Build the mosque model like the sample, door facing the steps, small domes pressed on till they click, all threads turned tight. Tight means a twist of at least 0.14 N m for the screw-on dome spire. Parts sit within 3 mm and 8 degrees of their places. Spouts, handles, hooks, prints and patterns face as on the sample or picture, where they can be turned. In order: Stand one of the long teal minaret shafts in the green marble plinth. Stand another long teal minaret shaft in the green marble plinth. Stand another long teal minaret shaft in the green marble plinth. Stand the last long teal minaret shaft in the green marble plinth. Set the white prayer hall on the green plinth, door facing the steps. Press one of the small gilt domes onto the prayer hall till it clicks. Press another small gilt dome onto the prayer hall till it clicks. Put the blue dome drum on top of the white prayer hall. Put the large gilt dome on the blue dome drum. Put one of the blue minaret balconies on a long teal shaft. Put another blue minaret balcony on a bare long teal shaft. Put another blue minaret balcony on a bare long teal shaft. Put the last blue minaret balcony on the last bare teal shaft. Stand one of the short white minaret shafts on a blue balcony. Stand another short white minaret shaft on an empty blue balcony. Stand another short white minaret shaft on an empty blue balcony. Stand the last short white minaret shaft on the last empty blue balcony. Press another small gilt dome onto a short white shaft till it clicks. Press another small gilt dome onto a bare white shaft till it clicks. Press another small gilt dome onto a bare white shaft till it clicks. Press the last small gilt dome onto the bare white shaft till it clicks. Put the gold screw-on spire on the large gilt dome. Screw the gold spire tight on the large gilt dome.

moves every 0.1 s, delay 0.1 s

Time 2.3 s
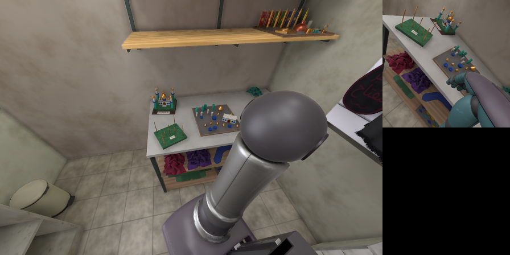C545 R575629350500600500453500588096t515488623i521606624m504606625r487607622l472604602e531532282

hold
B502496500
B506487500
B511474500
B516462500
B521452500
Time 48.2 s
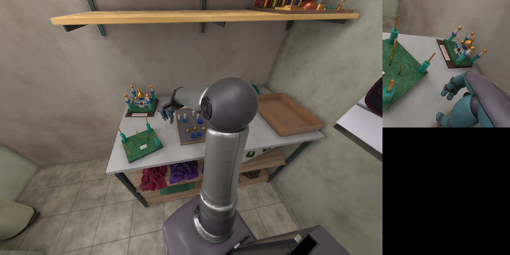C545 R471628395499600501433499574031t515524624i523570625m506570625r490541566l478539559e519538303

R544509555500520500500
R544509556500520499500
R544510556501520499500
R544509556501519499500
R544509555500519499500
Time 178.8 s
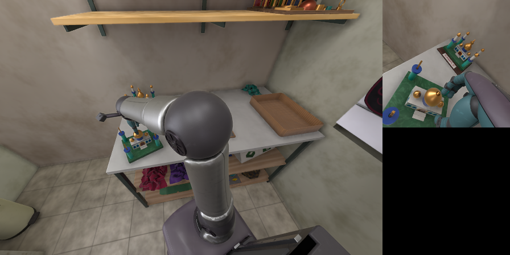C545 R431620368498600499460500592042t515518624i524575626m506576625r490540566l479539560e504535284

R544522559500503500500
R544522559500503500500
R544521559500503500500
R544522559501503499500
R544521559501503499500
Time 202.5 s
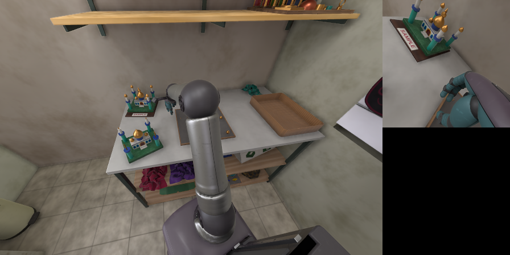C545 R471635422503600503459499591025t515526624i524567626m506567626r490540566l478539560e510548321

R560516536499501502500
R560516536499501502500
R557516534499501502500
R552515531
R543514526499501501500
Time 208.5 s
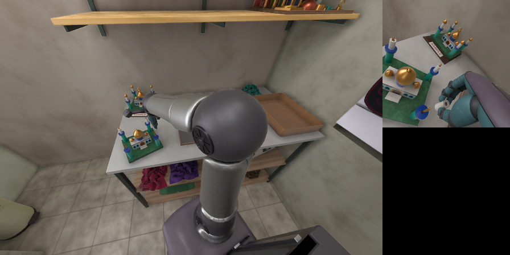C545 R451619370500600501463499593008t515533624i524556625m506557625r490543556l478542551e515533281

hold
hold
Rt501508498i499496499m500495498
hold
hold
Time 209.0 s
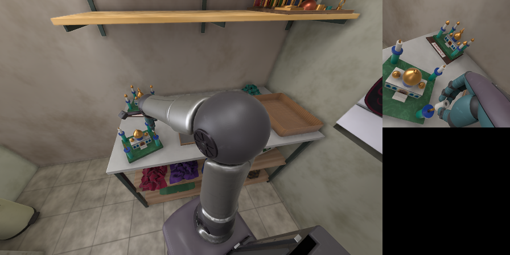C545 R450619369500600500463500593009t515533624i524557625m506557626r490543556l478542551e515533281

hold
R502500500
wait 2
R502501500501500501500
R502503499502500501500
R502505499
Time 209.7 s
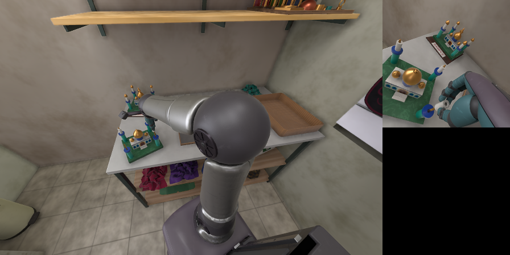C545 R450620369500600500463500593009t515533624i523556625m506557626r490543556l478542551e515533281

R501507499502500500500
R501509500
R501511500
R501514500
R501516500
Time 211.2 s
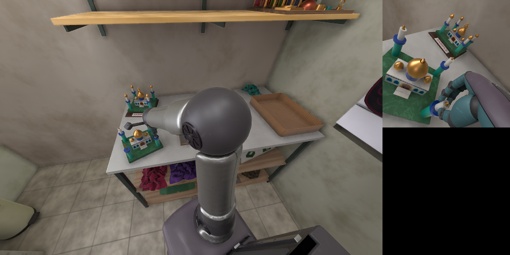C545 R450632369500600502463498593009t514533624i524556625m506557625r490543556l478542551e510534285

Rt500502500i500499500m500499500
Rt500499500i500501500m500501500
Rt500497500i500503500m500503500
Rt500495500i500506500m500505500
Rt501492500i500511500m500510500r500498504l500499504
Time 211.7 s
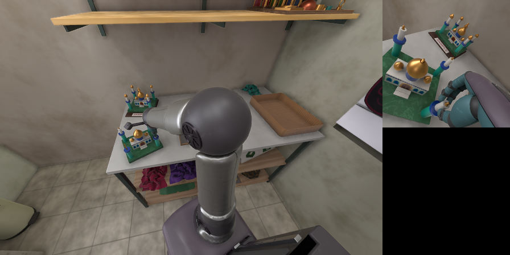C545 R450632369500600502463498593013t514530624i524558625m506559625r490543556l478542551e510534285

Rt501496500i500508500m500508500r500499504l500499503
Rt501499500r500498507l501498506
R502498499t500502500m501501500l500500503
R502488499r500500504l500500503
R504478502r500500502l500500502
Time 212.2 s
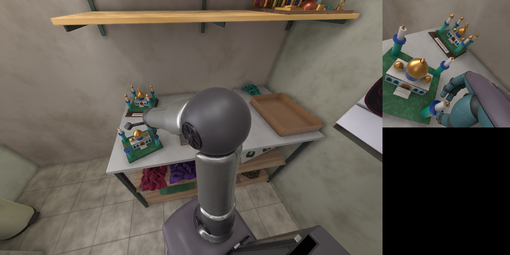C545 R450632369500600502463498593026t515526625i524567625m506567625r490541563l478540557e511534285

R514476513r500500502
R527484527
R540496540r500500502l501500501
R547507547
R550513551500501500500
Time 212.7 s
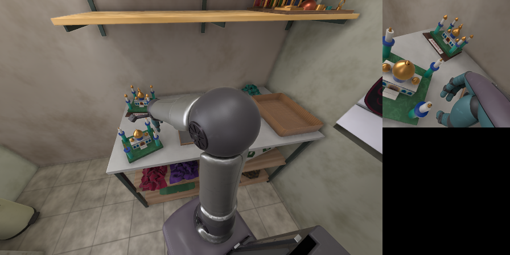C545 R458626377500600502463498593025t515527625i524567625m507567625r490541566l479540559e513534287

R551516551l500499501
R551516551500501500500
R552517551
R552516551500501500500
R552517551
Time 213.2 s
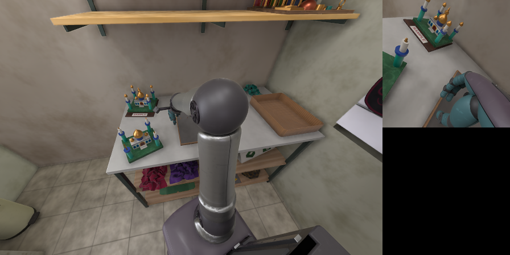C545 R478633398500600501464499593025t515527625i524567625m507567625r490541566l479539560e515538302

R552517551
R551517551500501500500
R551517551
R550516550499501500500
R547515546
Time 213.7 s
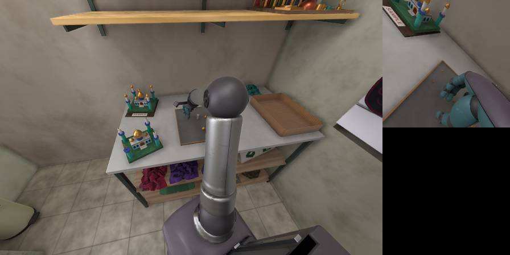C545 R498640418500600500465500594025t515527625i524567625m507567625r490541566l479539560e524546319

R542514540
R533514532
R524513523
R515509514
hold
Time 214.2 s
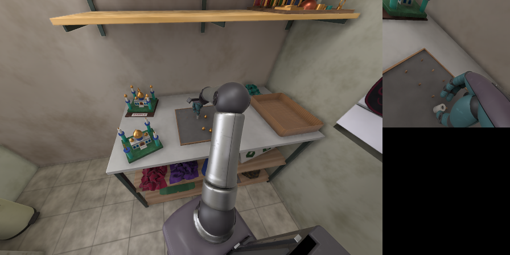C545 R512646433500600499465501594025t515527625i524567625m507567625r490541566l479539560e531555330

hold
hold
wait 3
R499499498
hold
hold
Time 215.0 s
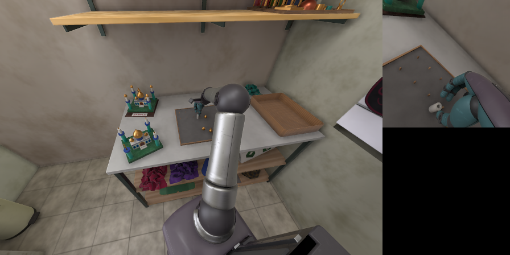C545 R513647434500600500466500594025t515527625i524567625m507567625r490541566l479539560e531555330

hold
hold
R500505499
R499510499
R499515499
R500516499
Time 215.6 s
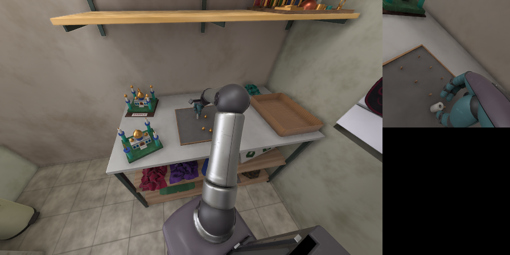C545 R513648434500600500466500594025t515527625i524567625m507567625r490541566l479539560e531555331

R500515499
R500512499
R500507499
hold
hold
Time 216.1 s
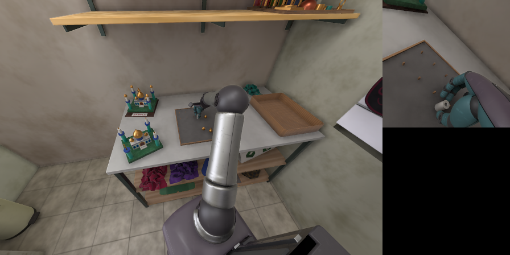C545 R513654434500600500466500594025t515527625i524567625m507567625r490541566l479539560e532557333

hold
Rt500506500i500495500m500495500
hold
Ri500495500m500495500
Rt500505500i500495500m500495500
Rt500505500i500495500m500495500
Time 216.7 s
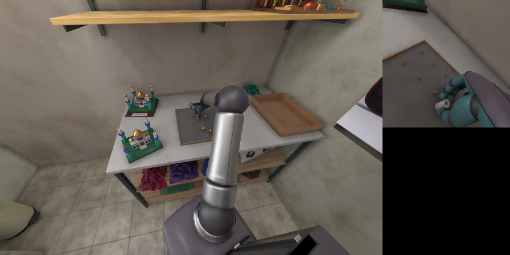C545 R513654434500600500466500594013t515533625i524561625m507561625r490541566l479539560e532558333

Rt500505500i500495500m500495500
Rt500500499i500495500m500500499
Rt500506498i499498499m499497498r500500499l500500499
Rt501512496i499497498m499495497r500500497l500501498
Rt502514496i499497498m499494498l501500497
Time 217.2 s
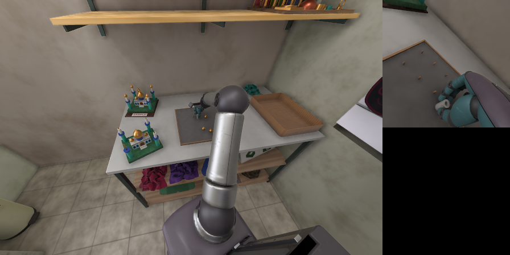C545 R513654434500600500466500594010t515534625i524558626m506559625r490541566l479539559e532557333

R500497499t501510497m500495499r500500497l501501497
R499488498m500495498r500500497
R495477494r500500497l501500498
R483471484i498495498m500494497r500500497l500500498
R469470471500498500500t501510497r500500497l500500498
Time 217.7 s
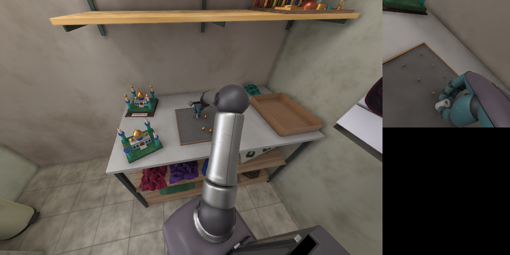C545 R511649432500600500466500594008t515535624i524558625m506559625r490541561l479540555e531555330

R458472461500497500500l500500498
R452474456500495500500t501511497r500501497l500501498
R450475453500495500500l500501498
R449476453500494500500t501512496i499494498
R449477452500494500500t501513496m500494498r499501498l500501499
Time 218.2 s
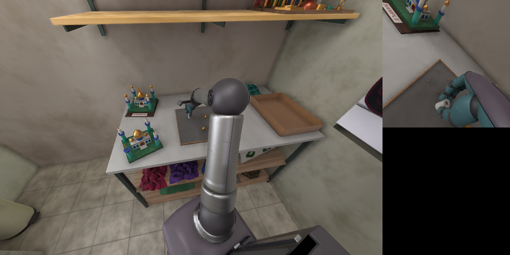C545 R493639416500600500460500592008t515535624i523558625m506559625r490541557l479541552e523544316

R449477452500494501500l500501499
R449477452499494500500r499501499
R449477453499494500500m499493497r500501499
R448476453499494500500
R449477453500494500500
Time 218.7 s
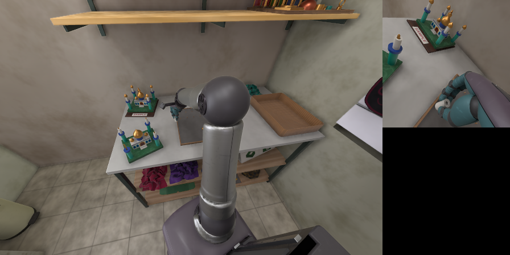C545 R473630398500600500453500588008t515535624i523558625m506559625r490543556l478542551e516537301

R449476453500494500500
R449477452500494500500
R449476453500494501500
R449477453500494501500
R450476453500494501500
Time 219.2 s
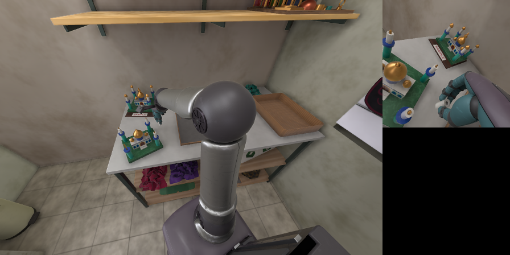C545 R454621381500600500447500584008t515536624i523558625m506559625r490543556l478542551e514535291

R449477453500494500500
R449476452500494500500
R449478452499494500500
R449482452499494500500
R450489453499495500500
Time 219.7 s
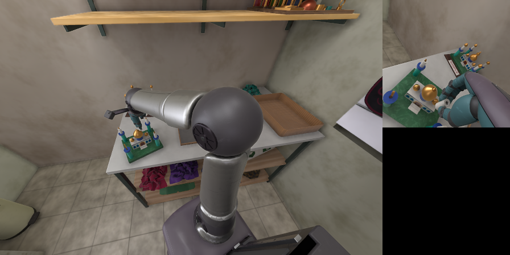C545 R431612360500600500439500579008t515536624i523558625m506559625r490543556l478542551e514534284

R455503458500496500500t500512496
R464515465
R476523476
R487525486500499501500
R495518494
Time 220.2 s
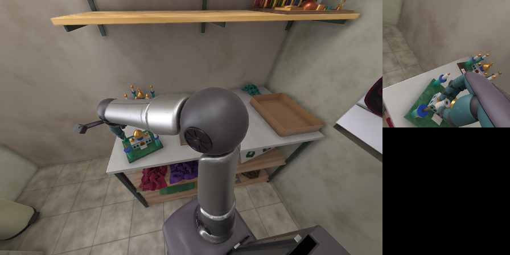C545 R418616348501600500436500577008t514536624i523558625m506559625r490543556l478542551e510534285

hold
R501504499
hold
hold
hold
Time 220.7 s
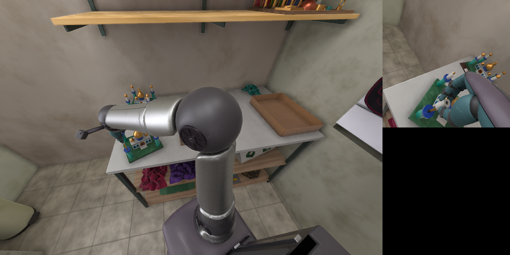C545 R417620347500600500436500577008t514536624i523558625m506559625r490543556l478542551e508535286

hold
hold
R503498500
R503498501
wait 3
R502500500502500500500
R502501500504500500500
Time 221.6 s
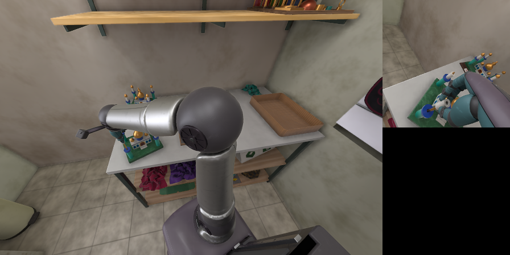C545 R417619347500600500436500577008t514536624i523558625m506559625r490543556l478542551e508535286

R502505500
R502508500
R502511500
R502512500
R502515500
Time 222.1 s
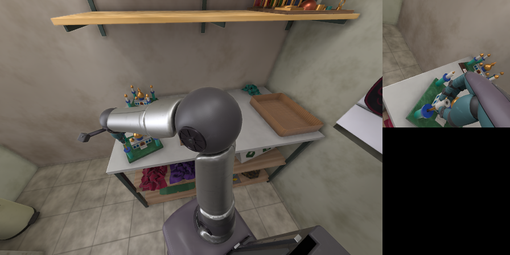C545 R417622348500600503436497577008t514536624i523558625m506559625r490543556l478542551e508535286

R502520499
R502524498t501510497m500491496
R502526497
R502522500
R502516502t502514496i499496499m500495498
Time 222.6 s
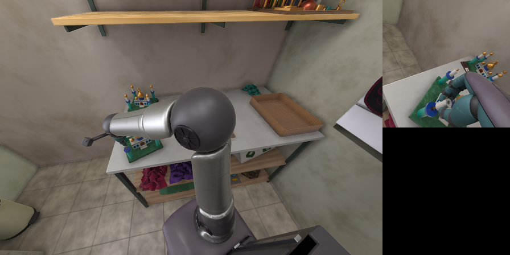C545 R417629347500600503436497577008t513534624i523557625m506558625r490543556l478542551e504536288

R502510502
R502507501
hold
hold
hold
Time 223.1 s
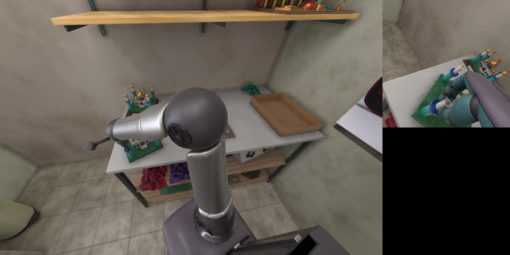C545 R417632348500600503436497577008t514535625i523558625m506558625r490543556l478542551e503536289

hold
Rt500507498i500497499m500498499
Rt500499500i500499500m500499500
Rt500498500i500502500m500502500
Rt500496500i500505500m500504500
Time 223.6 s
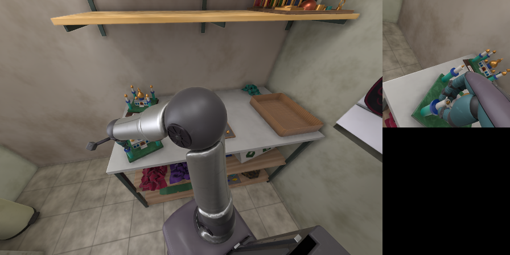C545 R417633348500600503436497577011t515533625i524558625m506558625r490543556l478542551e503536289

Rt500490500i500511500m500511500r500499502l500499501
Rt500490499i500512500m500511500r500498506l501497503
Rt501493499i500508500m500507500r500499504l500499504
Ri500503500r500499503l500499503
Rt501500500r500499505l500501504
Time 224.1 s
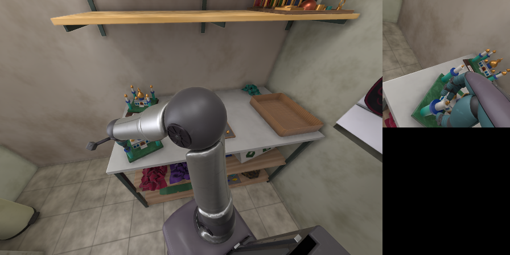C545 R417633348500600503436497577032t515523624i524571625m506570625r490541560l478540555e503536288

Rl501499504
R501492500r500500504l501499504
R501481500t500501500
R505465502r500500501
R511451507
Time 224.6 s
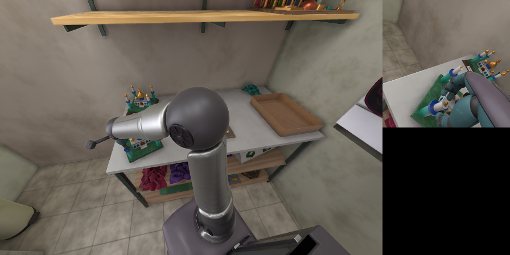C545 R417630348500600503436497577032t515523624i524570625m506570625r490540565l479539559e504536288

R523449516500501500500
R537460527500503500500
R549478535499505500500
R557495540499507500500
R561507541499507500500
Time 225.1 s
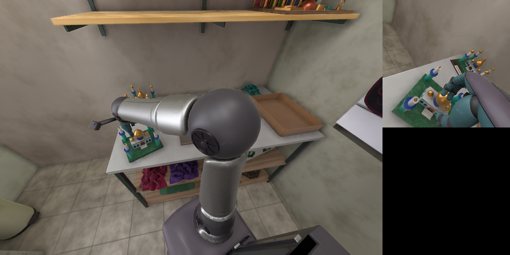C545 R429615357500600503439498579031t515524624i524570625m506570625r490540566l479539559e513534283

R562516541500507500500
R563521540500508500500
R563523538500508500500
R563524537499508500500
R563524536499508500500
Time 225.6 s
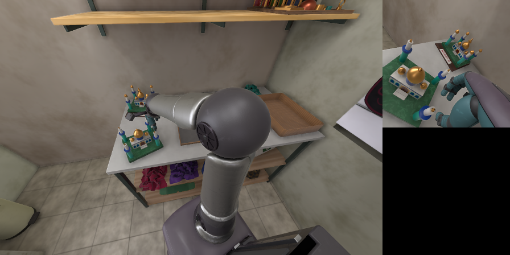C545 R455623374500600502448498585031t515524624i524570625m506570625r490540566l479539559e516534284

R564524535500508500500
R565524534500508500500
R566524532500508500500
R566524531499508500500
R566524530500508500500
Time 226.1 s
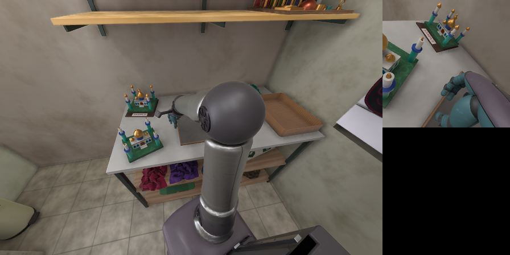C545 R478631387500600501457499590031t515524624i524570625m506570625r490540566l479539559e517534290

R567524529500508500500
R567524527500508500500
R567524526500508500500e527511529
R564523524500507500500e529512528
R560521521500506500500
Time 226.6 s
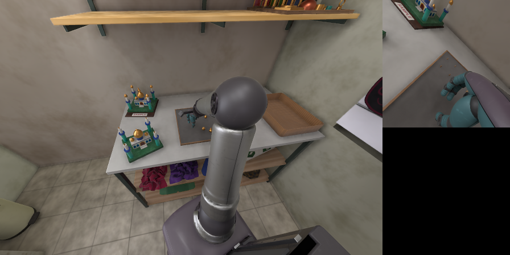C545 R504641398500600500467500594031t515524624i524570625m506570625r490540566l479539559e523537301

R551519517
R540518512500502500500
R527514508
hold
hold
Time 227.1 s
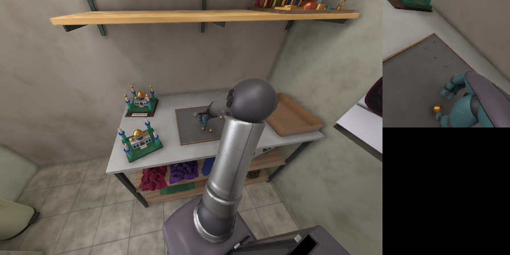C545 R522649404500600500471500596031t515524624i524570625m506570625r490540566l479539559e535542310

hold
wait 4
R499499498
hold
hold
hold
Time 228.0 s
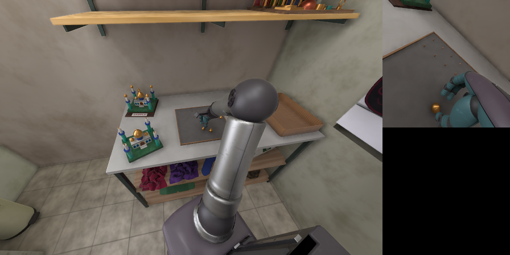C545 R522649404500600500471500596031t515524624i524570625m506570625r490540566l479539559e535542310

hold
R500505499
R500510499
R500516499
R501517500
R500515499
R500511499
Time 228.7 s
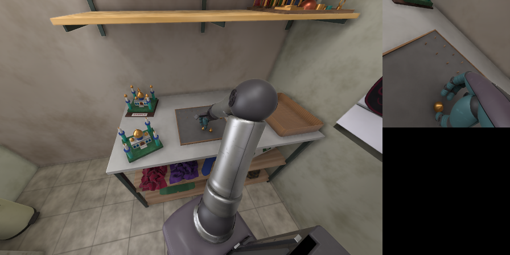C545 R522654404500600500471500596031t515524624i524570625m506570625r490540566l479539559e537544313

R500507499
hold
hold
hold
hold
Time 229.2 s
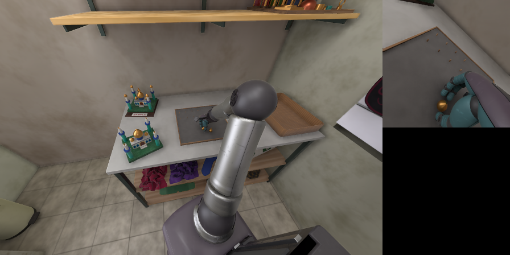C545 R522656404500600500471500596031t515524624i524570625m506570625r490540566l479539559e538545314

Rt500504500i500496500m500496500
hold
Ri500496500
Rt500503500i500496500m501496500
Rt499503500i500496500
Rt499503500i500495500m500496500
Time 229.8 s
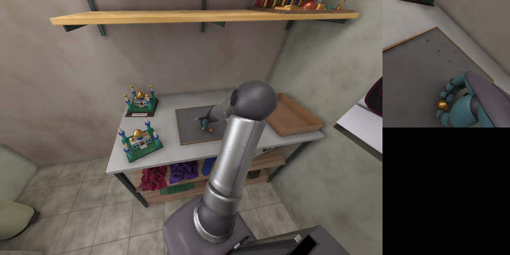C545 R522656404500600500471500596021t516528624i524565625m506565625r490540566l479539559e538545314

Rt500503500i500495500m500496500
Rt500503500i500495500m500496500
Rt500499500i500495500m500498500
Rt500503499i499499499
Rt501509498i499498499m500498499r500501498l500501498
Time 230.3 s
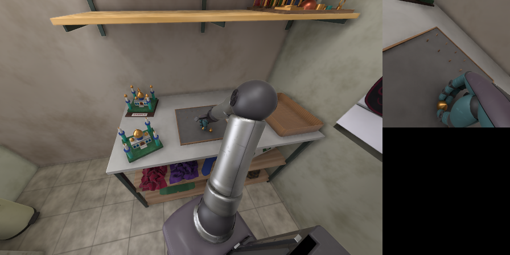C545 R522656405500600500471500596016t515529625i524559626m507561625r490540566l479539559e538545314

Rt501511498r500500497l501500497
R499493499t501509498m500497499l501500497
R497482498t501509498i499495499m499495498r500500497l501501497
R486472496i499494498m499494498r500500497l501500498
R468468492500499500500l500500498
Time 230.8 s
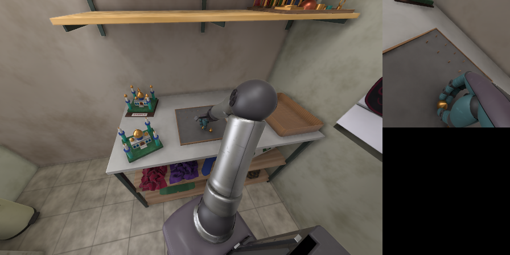C545 R521654404500600500471500596014t515532624i524560626m506561625r490540562l479540556e537544313

R450469488500498500500r500500497l500500498
R438473485500496500500
R432476484500495500500m500496498r500501497l500501498
R430478484500494500500
R429479483500494500500
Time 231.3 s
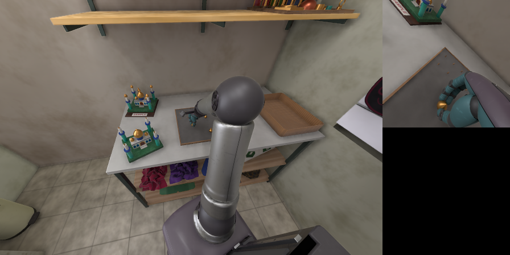C545 R501643400500600500467500594013t515531624i524559625m506560625r491540558l479540553e525539305

R429479483500494500500r499501499l500501499
R429479483500494500500
R429479484500494501500
R429479484500494501500t500510497i500496499r500501499l500501499
R430479484500495500500
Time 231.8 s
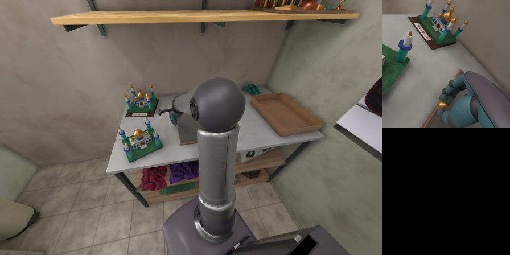C545 R472635394500600500459500591013t515531624i524559625m506560625r490541557l478541551e513537299

R430479484500495500500
R429479483500494500500
R429479483500494500500
R429479484500494501500
R430479484500494501500
